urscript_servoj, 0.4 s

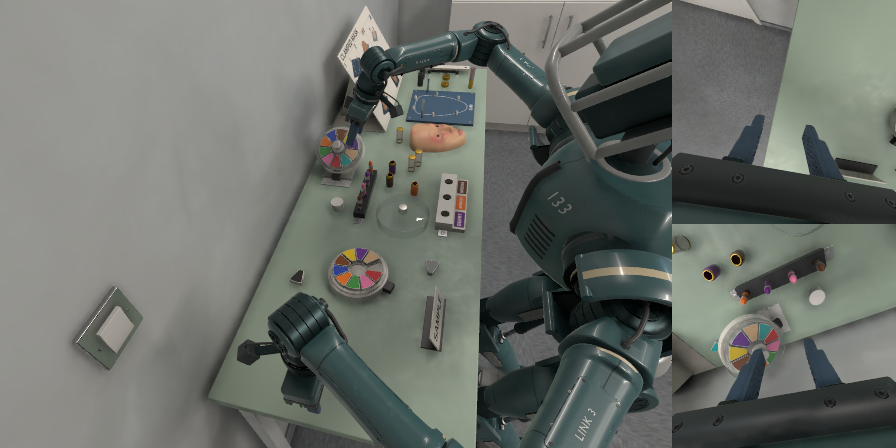R joints 110 51 -100 95 -91 83 52, 543 -278 1001, 31 -4 -95, 15 99 1, 48. L joints 100 67 -88 98 -85 100 -148, 450 368 971, 0 0 -100, 0 -100 0, 47. Torso joints 325. Base. Camera 305 584 1620, 24 -64 -73, -96 -26 -9
servoj([1.9189, 0.8969, -1.7408, 1.6573, -1.5904, 1.4543, 0.9060]) # right
rq_move(144) # right
servoj([1.7384, 1.1631, -1.5390, 1.7061, -1.4795, 1.7499, -2.5895]) # left
rq_move(145) # left
set_torso([0.325])
set_base([0.000, 0.000, 0.0000])

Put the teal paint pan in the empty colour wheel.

servoj([1.8964, 1.0806, -1.7548, 1.4998, -1.6023, 1.2383, 0.3674]) # right
servoj([1.7401, 1.1624, -1.5384, 1.7050, -1.4790, 1.7525, -2.5897]) # left
set_torso([0.324])
set_base([0.000, 0.000, 0.0001])
